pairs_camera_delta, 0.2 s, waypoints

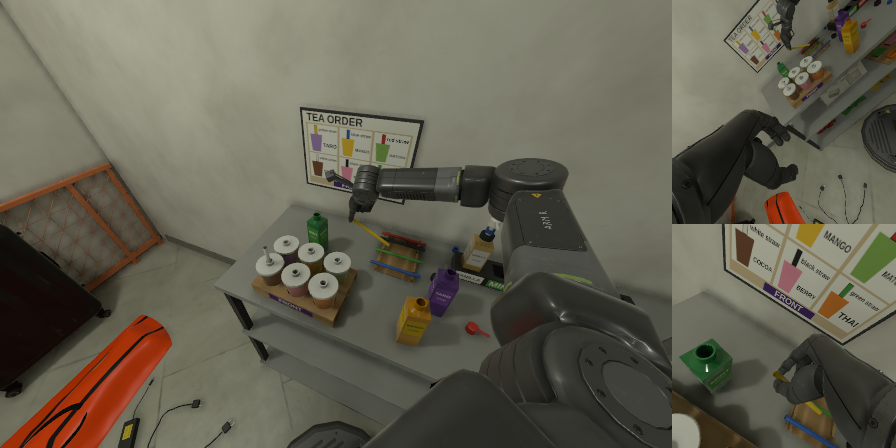R 54 -25 765, -22 73 65, 30 -58 76, 0, tips 15 35 124, 16 56 126, 7 45 65, -10 42 58, -22 41 52. L -450 173 234, 0 76 65, -50 56 -66, 37, tips 15 -20 124, 24 -73 125, 7 -73 125, -10 -40 66, -22 -39 60. Base. Head -30 40. Camera 663, 0 -76 -65

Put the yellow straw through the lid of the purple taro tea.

R: position x=-37 y=-16 z=-26 rotation rx=+2.5 ry=-7.5 rz=+6.5 grip=-1 thumb thumb_x=+1 thumb_y=+4 thumb_z=-1 index index_x=+1 index_y=-5 index_z=-1 middle middle_x=+0 middle_y=-1 middle_z=+2 ring ring_x=+0 ring_y=+0 ring_z=+1 little little_x=+0 little_y=-1 little_z=+2 | L: position x=+0 y=+0 z=+0 grip=-1 thumb thumb_x=+0 thumb_y=+0 thumb_z=+0 index index_x=+0 index_y=+0 index_z=+0 ring ring_x=+0 ring_y=+0 ring_z=+0 little little_x=+0 little_y=+0 little_z=+0 | base forward=+0 left=+0 turn_left=+0.0
